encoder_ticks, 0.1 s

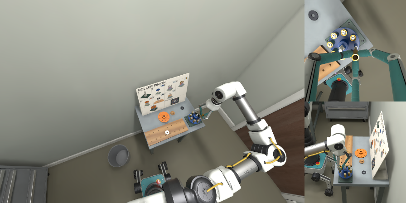R joints 97 86 -69 99 -87 109 -16, 449 -477 935, 0 1 -100, -87 -49 0, 12, tips 0 -12 199, 11 6 199, -11 7 199. Torso joints 218. Base. Camera 194 -27 1724, 50 -12 -86, -24 -97 -1
3157,3028,1269,3176,1058,3286,1870,12,0,-12,199,11,6,199,-11,7,199,218,0,0,2048

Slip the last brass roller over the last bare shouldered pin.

3139,3038,1260,3184,1050,3257,1865,0,0,-1,196,-1,-3,194,2,-2,194,218,0,0,2048
